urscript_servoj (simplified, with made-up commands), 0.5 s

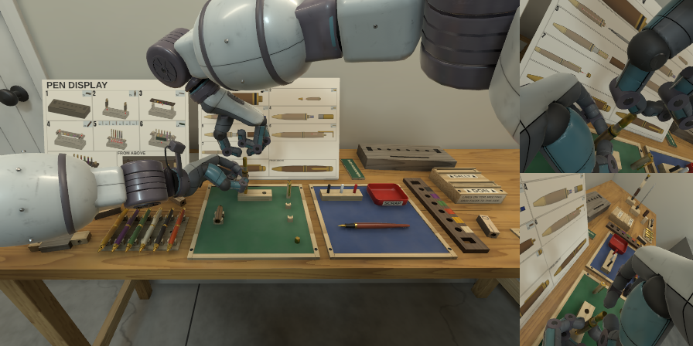R joints 149 5 -112 75 99 -110 149, 803 38 129, 0 -1 -100, 4 -100 1, 1, tips 20 42 132, 28 72 136, 9 54 80. L joints 123 53 -101 110 35 -16 132, 809 33 55, 8 -91 -40, -99 -13 10, 1, tips 24 -42 134, 27 -71 136, 9 -56 79. Torso joints 276. Base. Head 0 32. Camera 268 0 420, 84 0 -53, 0 -100 0
right: servoj([2.5953, 0.0806, -1.9600, 1.3019, 1.7256, -1.9271, 2.5928])
right: rq_move(253)
right: set_thumb([0.020, 0.042, 0.132])
right: set_index([0.028, 0.072, 0.136])
right: set_middle([0.009, 0.054, 0.080])
left: servoj([2.1465, 0.9297, -1.7599, 1.9192, 0.6131, -0.2770, 2.2988])
left: rq_move(253)
left: set_thumb([0.024, -0.042, 0.134])
left: set_index([0.027, -0.071, 0.136])
left: set_middle([0.009, -0.056, 0.079])
set_torso([0.276])
set_base([0.000, 0.000, 0.0000])
set_head([0.0035, 0.5643])

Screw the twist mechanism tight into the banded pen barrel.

right: servoj([2.5979, 0.0804, -1.9579, 1.2996, 1.7265, -1.9310, 2.5901])
right: rq_move(239)
right: set_thumb([0.024, 0.039, 0.134])
right: set_index([0.027, 0.078, 0.136])
right: set_middle([0.009, 0.054, 0.092])
left: servoj([2.1507, 0.9305, -1.7642, 1.9216, 0.6182, -0.2799, 2.2982])
left: rq_move(255)
left: set_thumb([0.029, -0.060, 0.127])
left: set_index([0.032, -0.050, 0.121])
left: set_middle([0.009, -0.056, 0.080])
set_base([0.000, 0.000, -0.0002])
set_head([0.0031, 0.5654])
